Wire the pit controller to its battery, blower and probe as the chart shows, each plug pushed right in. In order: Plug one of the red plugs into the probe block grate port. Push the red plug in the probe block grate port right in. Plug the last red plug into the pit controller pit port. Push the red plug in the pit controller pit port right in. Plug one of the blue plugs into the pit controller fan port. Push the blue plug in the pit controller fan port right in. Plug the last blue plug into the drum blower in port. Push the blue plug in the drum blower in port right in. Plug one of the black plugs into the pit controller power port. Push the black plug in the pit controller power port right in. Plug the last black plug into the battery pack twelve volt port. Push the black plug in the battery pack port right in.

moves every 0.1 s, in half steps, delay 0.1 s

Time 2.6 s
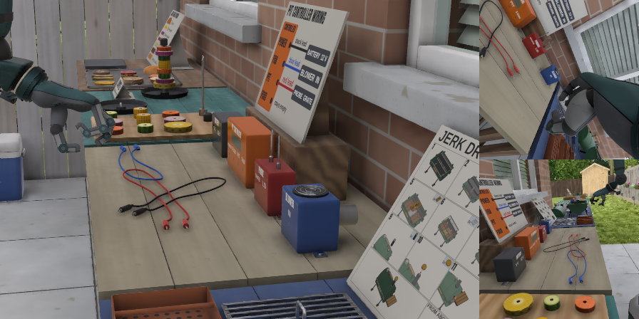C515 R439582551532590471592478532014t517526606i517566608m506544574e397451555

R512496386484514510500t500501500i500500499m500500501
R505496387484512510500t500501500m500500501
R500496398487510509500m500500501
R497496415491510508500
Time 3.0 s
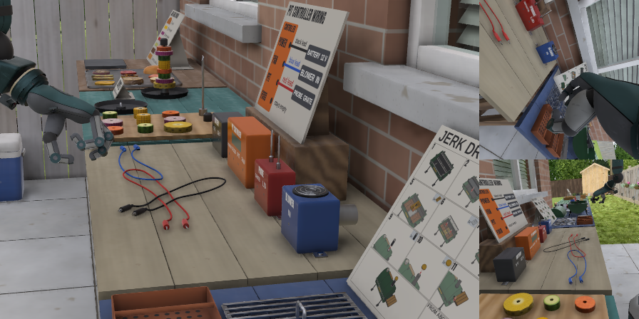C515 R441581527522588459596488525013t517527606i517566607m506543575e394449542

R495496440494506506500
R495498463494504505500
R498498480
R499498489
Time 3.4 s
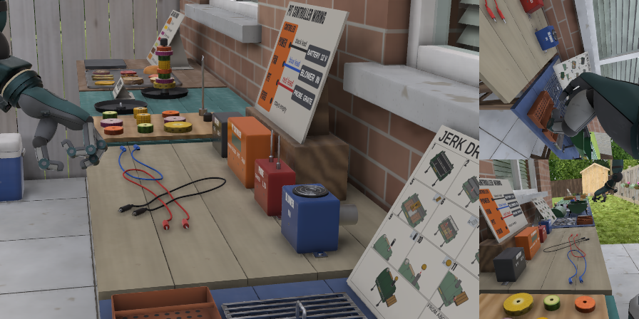C515 R440581516516588455597493522013t517528606i517566607m506543575e392448535

R500500494
hold
hold
hold
B500500502
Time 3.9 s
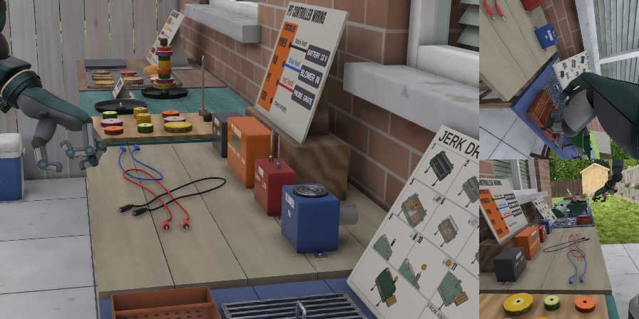C515 R440581515516587454597493521013t517528606i517566607m506543575e391448534

B500500508
B500500517
B500500526
B500500533
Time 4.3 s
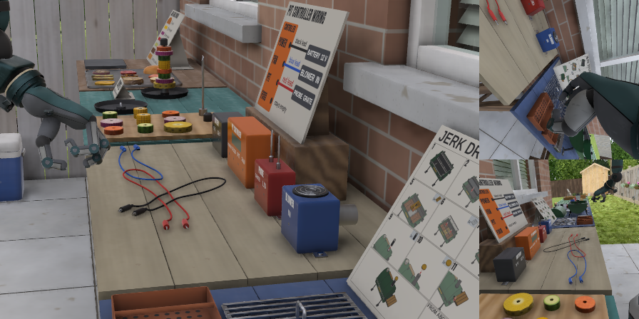C515 R441581519518587455597493524013t517528606i517566607m506543575e392448536

B500500540
R499498502 B500500548
B500500555
B500500561
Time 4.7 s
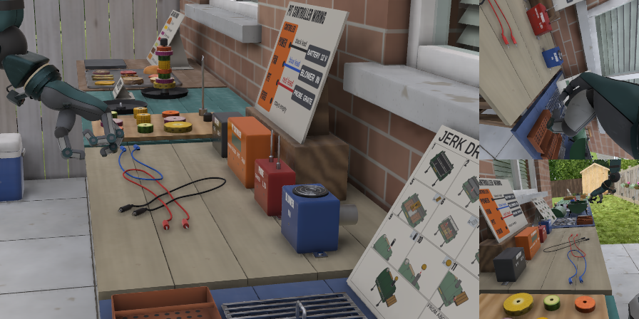C515 R445580537523587457593493537013t517528606i517566607m506543575e394447546

B500500566
R502500501 B500500571
B500500575
B500500579
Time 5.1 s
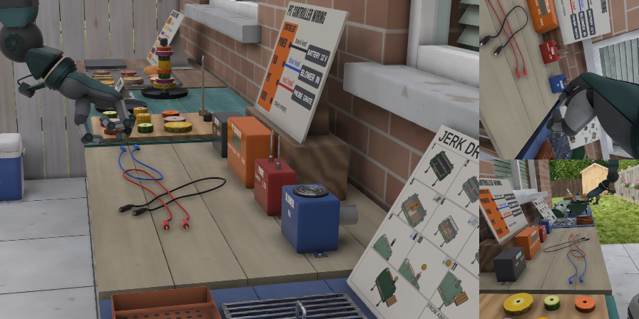C515 R446580565532587463583493555013t517528606i517566607m506543575e394447563

B500500582
B500500583
B500500584
B500500584
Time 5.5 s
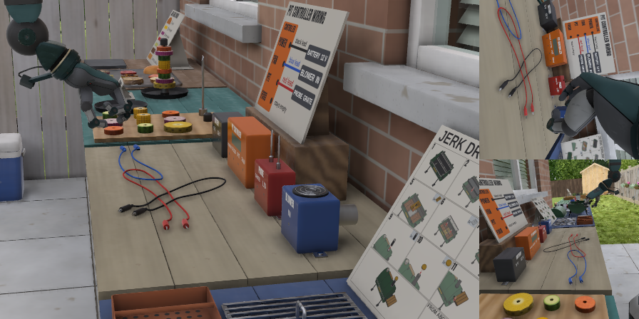C515 R440580599540587472568493573013t517528606i517566607m506543575e390447584

B500500583
B500500582
B500500580
B500500575
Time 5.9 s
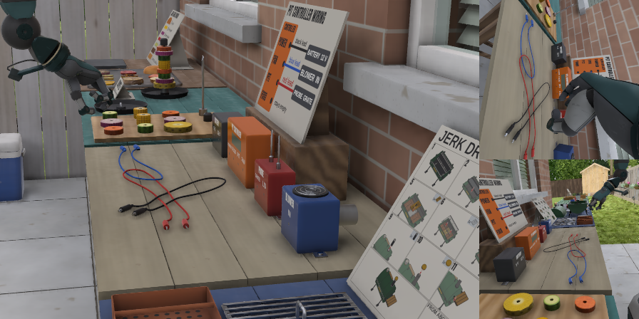C515 R426580630545587482547493588013t517528606i517566607m506543575e381447603

B500500571
B500500567
B500500562
B500500555
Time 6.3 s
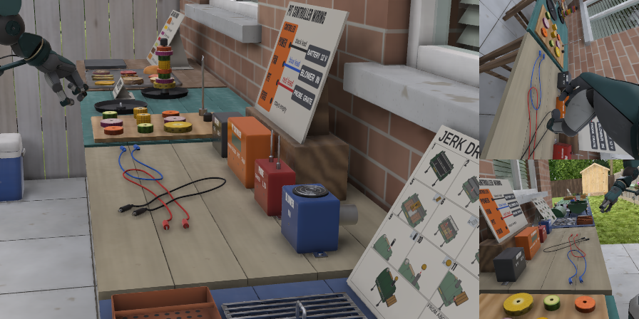C515 R408580653548587492528493596013t517528606i517566607m506543575e370447618

R500500500 B500500548
B500500542
R500500498 B500500534
B500500526
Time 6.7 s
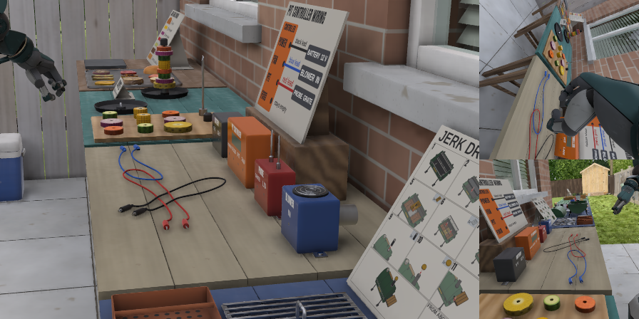C515 R394580667549587499515493599013t517528606i517566607m506543575e360447627

R502500500 B500500518
B500500510
B503500503
B511500499
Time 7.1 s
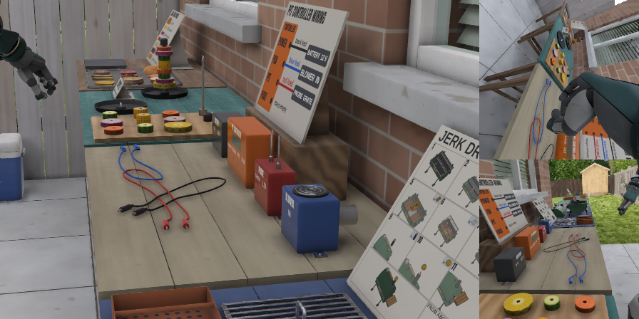C515 R389580670549587501510493599013t517528606i517566607m506543575e356447630

B523500499
B534500499
R502504504 B545500499
B553500499
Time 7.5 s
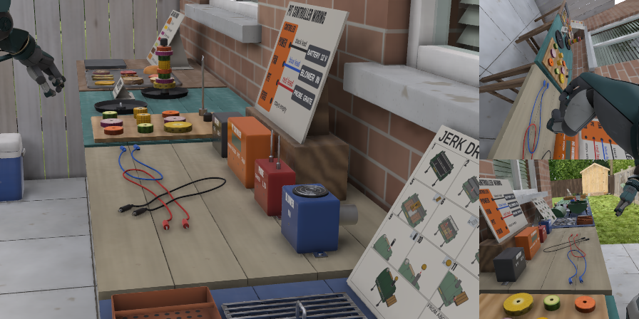C515 R393580680549587501510493599013t517528606i517566607m506543575e359447638

B560500499
B564500499
B566500500
B565500500
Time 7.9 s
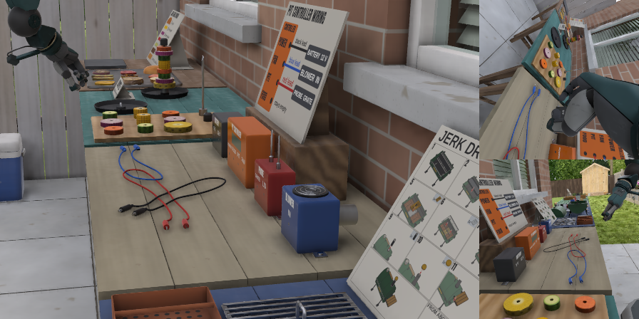C515 R402581705549587501511493599013t517528606i517566607m506543575e368448661

B562500499
B556500499
B548500500
B539500500
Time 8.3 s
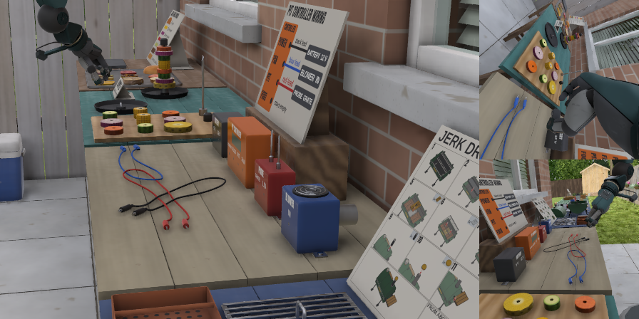C515 R412581729549587501511493599013t517528606i517566607m506543575e378447686

B529500500
B517500500
B506500498
B500500489
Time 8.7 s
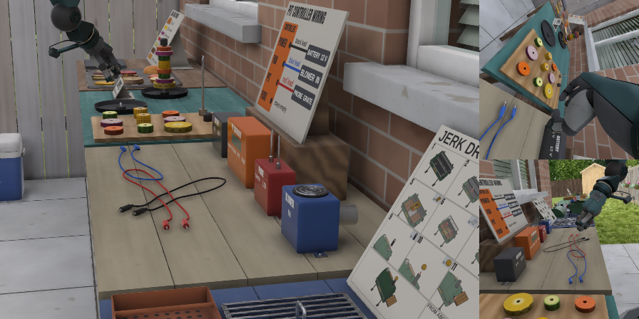C515 R416581739549587501511493599013t517528606i517566607m506543575e382447698

B499500475
R502500500 B500500460
B500500448
R502500500 B500500438
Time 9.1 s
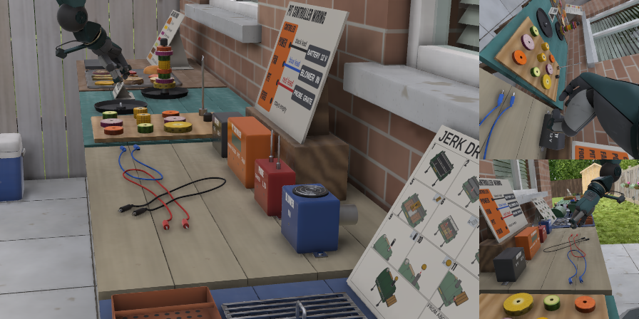C515 R425581731549587497519493598013t517528606i517566607m506543575e387447695

B500500431
R502500498500500500500 B500500426
R502500500 B500500425
B500500428
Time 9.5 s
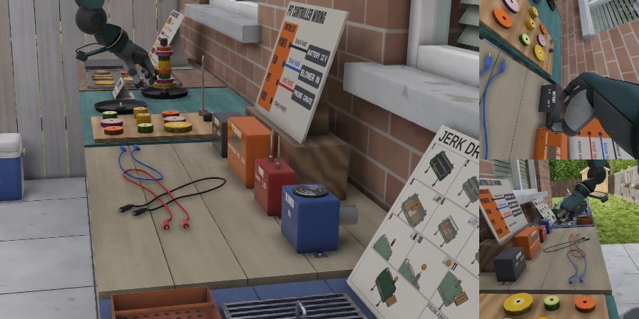C515 R445581709547587486539493592013t517528606i517566607m506543575e400447683

B500500434
B500500442
B500500452
R498500501 B500500465
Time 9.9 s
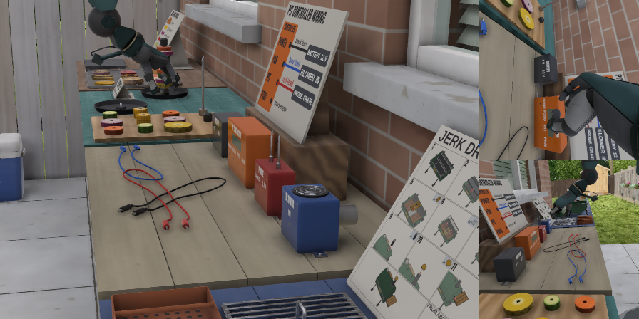C515 R459580687543587478556493583013t517528606i517566607m506543575e410447668

R498500501 B500500480
hold
R499500503
hold
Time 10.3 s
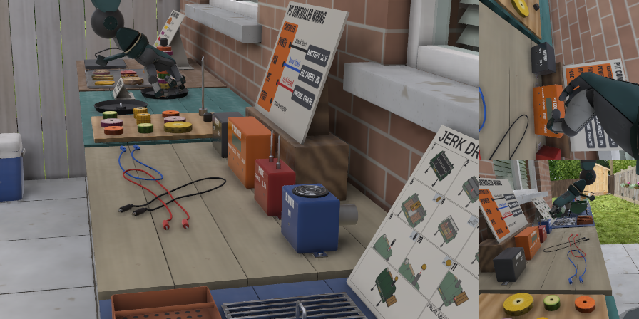C515 R461580680542587476560493580013t517528606i517566607m506543575e412447663

hold
hold
E496500
E478502
E449505
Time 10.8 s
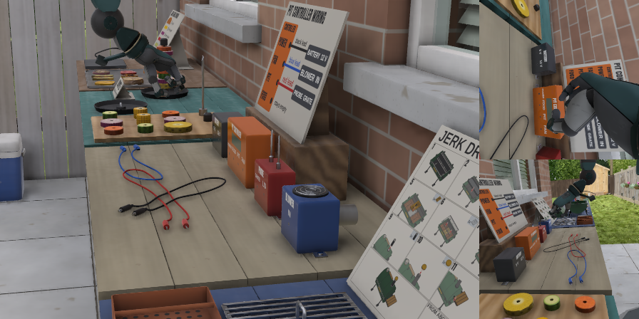C515 R461580681542587476560493580013t517528606i517566607m506543575e412447663

E415508
E385510
E364512
E353513
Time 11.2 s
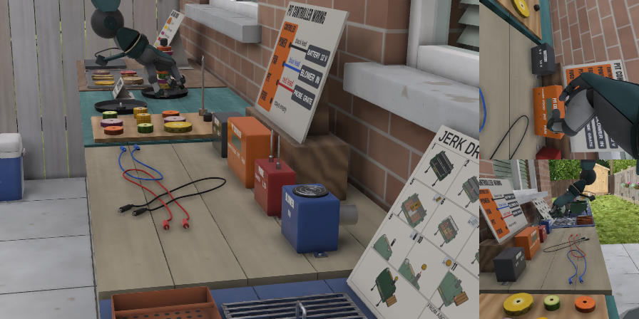C515 R461580681542587476560493580013t517528606i517566607m506543575e412447663

E355513
E368512
E392510
E425507
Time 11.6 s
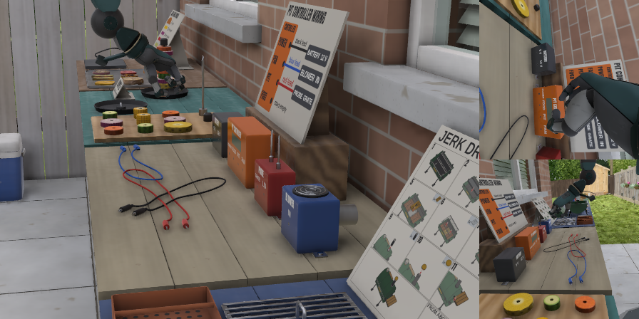C515 R461580681542587476560493580013t517528606i517566607m506543575e412447663

hold
hold
hold
hold
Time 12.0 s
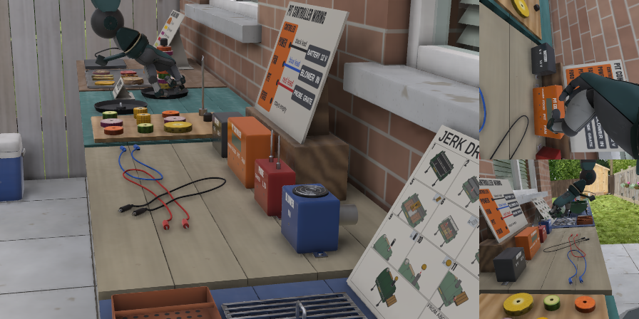C515 R461580681542587476560493580013t517528606i517566607m506543575e412447663

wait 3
R500504500
R500514500e500514500
R500530500e498530500
R500544500e500544500
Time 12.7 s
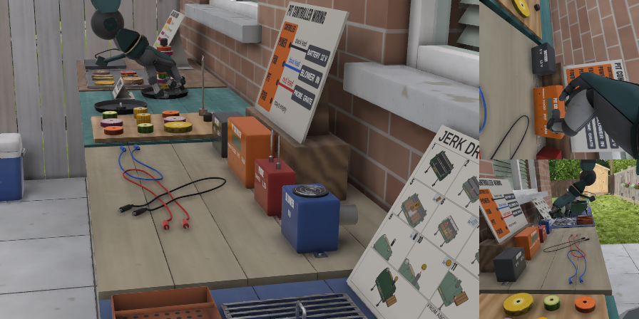C515 R461582681542587476560493580013t517528606i517566607m506543575e412449663

R500552500e505552503
R500550500e505550503
R500544500e502544502
R498538500e498538500
